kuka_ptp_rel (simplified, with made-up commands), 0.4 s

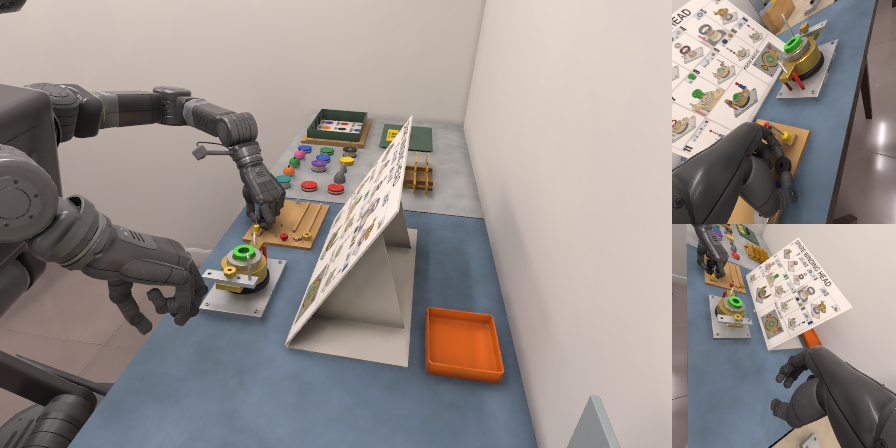R joints 116 80 -86 121 98 -70 9, 430 -287 163, 0 0 -100, 82 57 0, 23, tips 15 28 124, 24 66 126, 6 66 125, -10 40 66, -21 39 59. L joints 76 63 -70 115 81 -57 -1, 474 198 4, 0 0 -100, -64 77 0, 10, tips 17 -29 106, 18 -64 107, 6 -44 65, -10 -40 59, -21 -40 53. Torso joints 191. Base. Camera 619 -703 533, 2 87 -50, 100 -1 3

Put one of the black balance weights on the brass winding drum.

R: PTP_REL {A1 -0.05, A2 0.00, A3 -0.03, A4 -0.03, A5 -0.03, A6 0.06, A7 -0.04}
R: GRIP(23.1)
L: PTP_REL {A1 2.28, A2 -0.24, A3 1.37, A4 0.95, A5 0.56, A6 -3.04, A7 3.06}
L: GRIP(0.0)
